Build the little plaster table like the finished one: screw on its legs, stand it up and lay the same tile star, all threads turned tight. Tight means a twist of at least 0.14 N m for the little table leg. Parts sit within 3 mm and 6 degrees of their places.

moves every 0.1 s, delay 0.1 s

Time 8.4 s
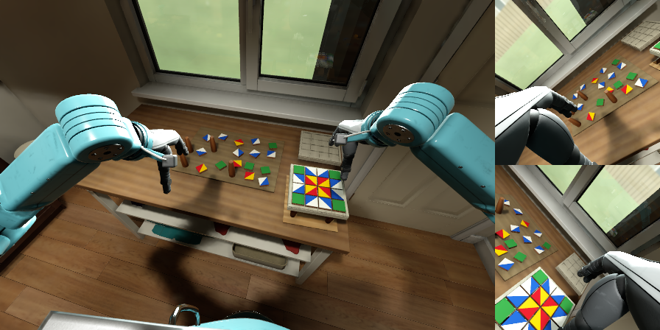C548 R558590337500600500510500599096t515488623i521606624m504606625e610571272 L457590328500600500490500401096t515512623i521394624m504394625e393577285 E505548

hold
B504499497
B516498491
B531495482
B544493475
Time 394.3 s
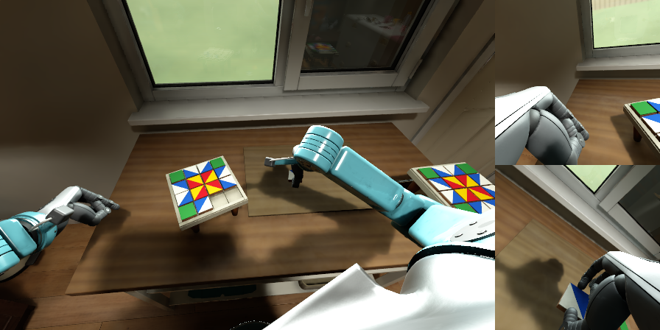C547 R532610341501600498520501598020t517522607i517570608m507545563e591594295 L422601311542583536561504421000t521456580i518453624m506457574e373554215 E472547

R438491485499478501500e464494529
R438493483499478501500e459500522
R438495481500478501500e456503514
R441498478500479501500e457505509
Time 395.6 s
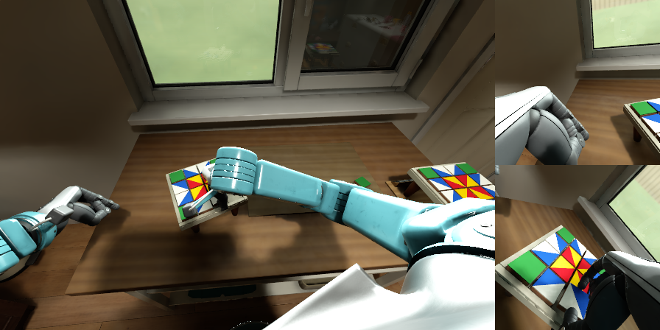C547 R481609323501600499457501590020t517522607i517570608m507545563e555595309 L422601311542583537561504421000t521456580i518453624m506457574e373554215 E472547

R502502501496500509500
R504503502493500516500
R504505502494500513500
R502505501
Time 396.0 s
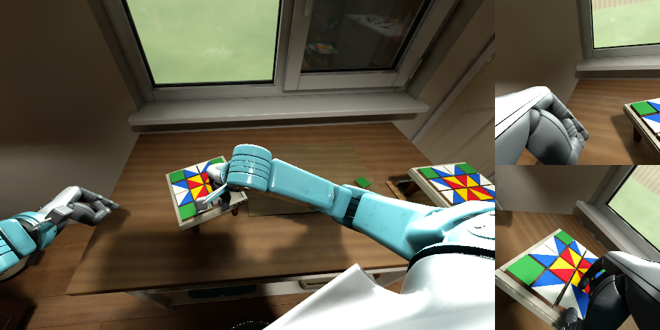C547 R481610324486599492457501590020t517522607i517570608m507545563e561597306 L422601311542583537561504421000t521456580i518453624m506457574e373554215 E472547

R499506500
R499506500t500504498i500495498
Rt500501499i500498499
Rt500499500i500501500
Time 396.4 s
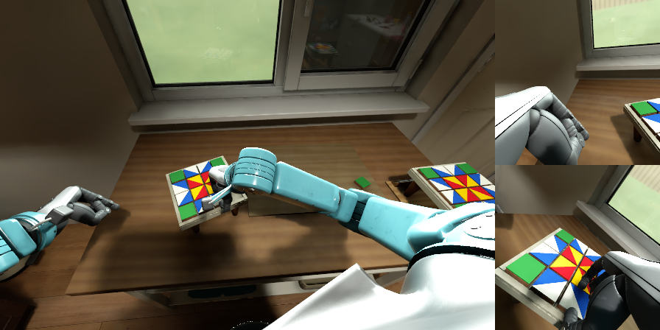C547 R481612324484598491457501590021t517522607i517570608m507545563e565598304 L422601311542583537561504421000t521456580i518453624m506457574e373554215 E472547

hold
Rt500497500i500502500
Ri500503500
Rt500499500
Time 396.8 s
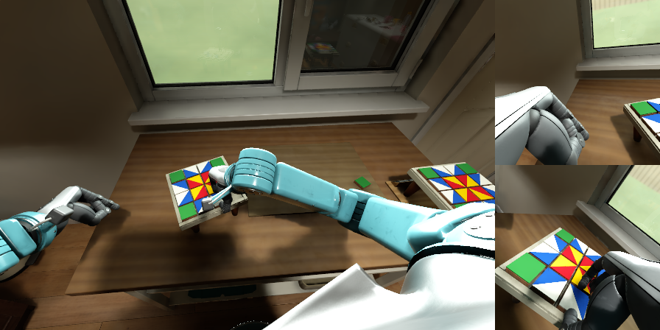C547 R481612324484598491457501590023t517520607i517571608m507545563e565598304 L422601311542583537561504421000t521456580i518453624m506457574e373554215 E472547

Ri500502500
R500499500
R500492500
R503485501500502500500t499498500i499504500m500499502
R518486505500507499500i499503500m500499506
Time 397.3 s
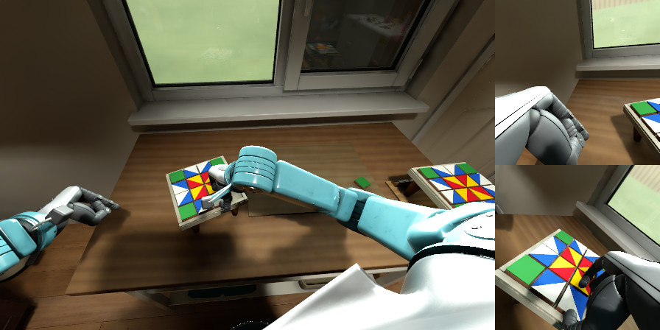C547 R481610324484598491457501590025t517519607i517574608m507545563e564598305 L422601311542583537561504421000t521456580i518453624m506457574e373554215 E472547

R536491510501513498500m500498507e523494501
R552496513501518498500m500499507e537493497
R561499516500522497500m500500505e543492492
R564502517500523497500e545490488
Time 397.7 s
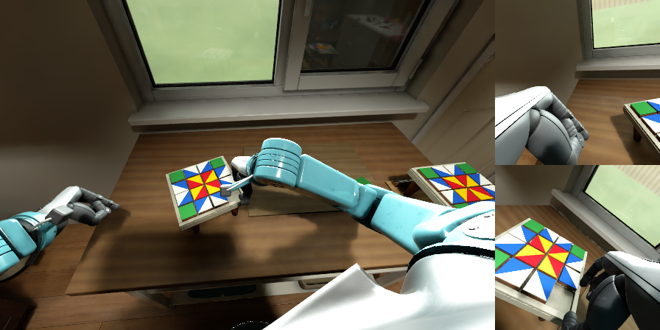C547 R497607328484599495476501597027t516517607i516576608m507543571e572596305 L422601311542583537561504421000t521456580i518453624m506457574e373554215 E472547

R564504517500523497500m500501502e547487485
R564506517500523497500
R564508517500523496500
R564510517499523496500
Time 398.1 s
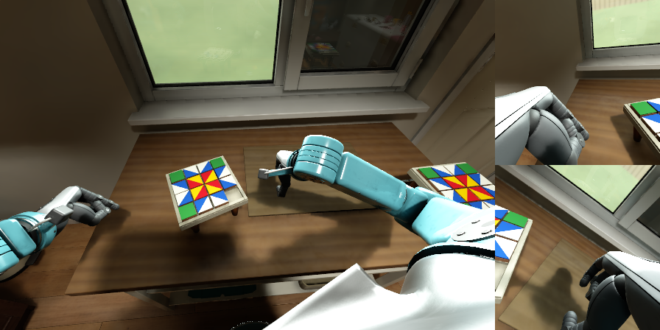C547 R525608335487599500510502600028t516517607i516576608m507544574e592590298 L422600311542583537561504421000t521456580i518453624m506457574e373554215 E472547

R563511517499524497500
R563513517499523497500
R563515517499523496500
R562516517499523497500e520487478
